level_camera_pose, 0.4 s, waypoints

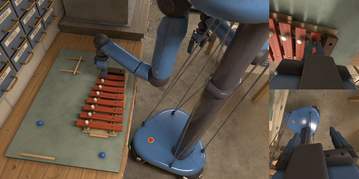R 412 803 962, 0 100 0, 83 0 56, 94. L -132 838 762, 0 100 0, 12 0 99, 14. Base. Camera 930, 3 79 61, 100 -4 0
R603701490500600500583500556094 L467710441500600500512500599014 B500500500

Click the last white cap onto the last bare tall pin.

L467712441500600500512500599000
